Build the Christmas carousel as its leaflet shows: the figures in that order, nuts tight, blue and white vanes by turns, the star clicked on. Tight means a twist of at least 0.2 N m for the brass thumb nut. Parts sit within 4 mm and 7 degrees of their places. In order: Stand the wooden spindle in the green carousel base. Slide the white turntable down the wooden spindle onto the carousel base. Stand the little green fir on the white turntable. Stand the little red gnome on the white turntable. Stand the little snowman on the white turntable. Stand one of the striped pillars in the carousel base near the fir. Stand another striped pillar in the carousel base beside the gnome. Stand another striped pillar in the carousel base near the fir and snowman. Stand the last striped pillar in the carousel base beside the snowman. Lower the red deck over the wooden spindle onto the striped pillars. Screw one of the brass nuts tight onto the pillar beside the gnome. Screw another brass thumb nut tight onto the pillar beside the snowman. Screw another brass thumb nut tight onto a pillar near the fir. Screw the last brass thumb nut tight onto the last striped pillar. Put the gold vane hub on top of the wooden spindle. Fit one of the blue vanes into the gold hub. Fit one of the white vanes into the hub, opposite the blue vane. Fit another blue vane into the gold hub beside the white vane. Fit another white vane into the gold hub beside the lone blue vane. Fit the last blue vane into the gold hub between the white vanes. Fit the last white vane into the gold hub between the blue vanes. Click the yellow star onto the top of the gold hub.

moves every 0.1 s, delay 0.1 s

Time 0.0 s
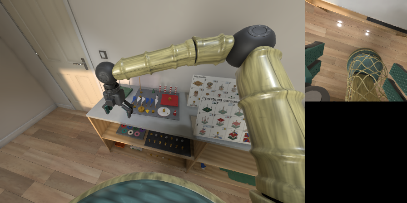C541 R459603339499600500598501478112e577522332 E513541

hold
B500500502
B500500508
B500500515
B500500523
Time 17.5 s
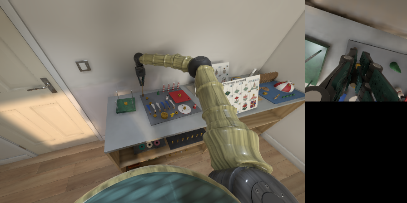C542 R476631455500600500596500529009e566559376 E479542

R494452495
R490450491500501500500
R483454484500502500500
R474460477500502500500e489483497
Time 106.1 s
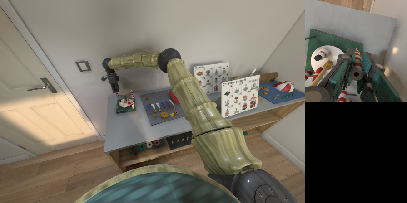C542 R421636430498600500482500598015e524551372 E479542

R500525500
R500518500
R500511500
R500504499
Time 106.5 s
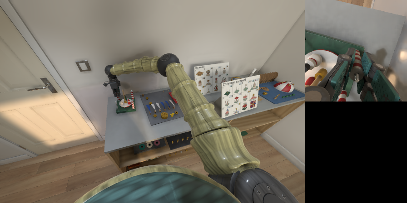C542 R421647430497600501482499598015e524556373 E479542

R500501499
hold
hold
R500501500499500500515
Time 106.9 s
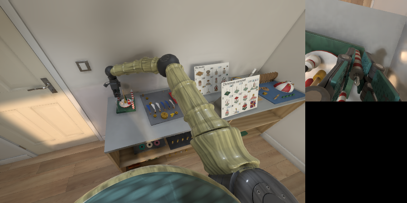C542 R421648430497600501482498598015e524556373 E479542

hold
hold
hold
hold
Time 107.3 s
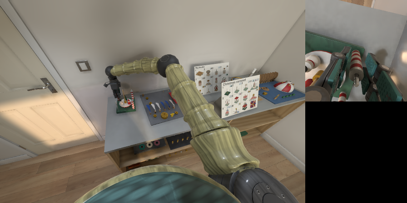C542 R421648430497600500482499598030e524557373 E479542

R500499499
R500491500
R500477500
R505464502
R515457505
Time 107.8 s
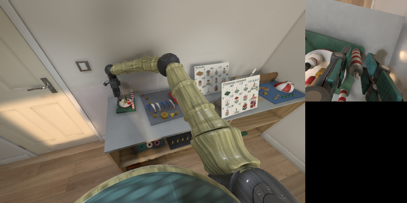C542 R421644430497600500482499598030e524554373 E479542

R527460509500499499506
R538469513
R544480516e538491503
R548489517500499500500
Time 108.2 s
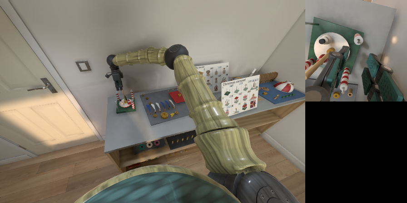C542 R432627433497600501481499598036e535545373 E479542

R550496518
R550500517499499499500
R549502517499499499500
R549502517
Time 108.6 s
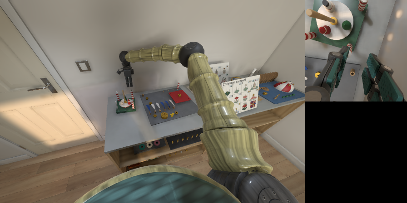C542 R454625441497600501479499598036e552544374 E479542

R550502517500499499500
R550502518500498499500
R549502518
R549502517
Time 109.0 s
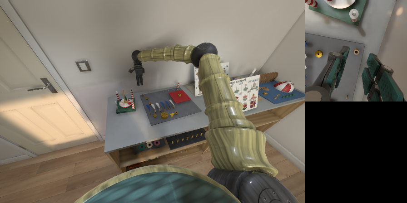C542 R476626449498600501477499597036e567544373 E479542

R549502517500499500500
R549502517
R549503517500499499500
R549502517e525509496
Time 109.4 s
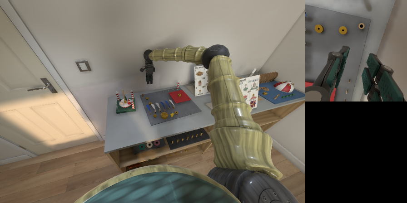C542 R497627457498600501476499597036e580546372 E479542

R550502517500499499500
R550503517
R549502517500499499500
R548502517
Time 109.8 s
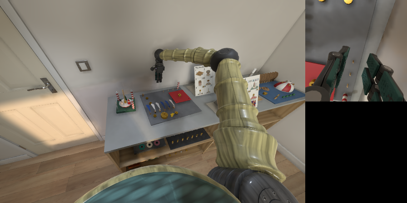C542 R520628465499600500475499597036e591549370 E479542

R549502517500499500500
R550502517
R550503517500499499500
R548504517
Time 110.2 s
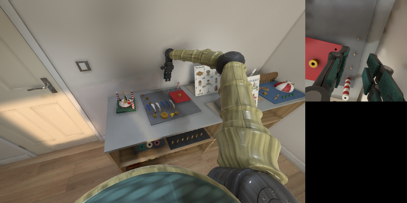C542 R544629474499600500473500596036e599553368 E479542

R547505517500499499500
R545506516
R540510514501499499500
R531513511501499499500
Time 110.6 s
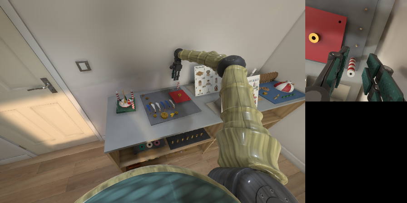C542 R563632480499600499472500596036e601557368 E479542

R520513506
R509512503
R502508501
hold
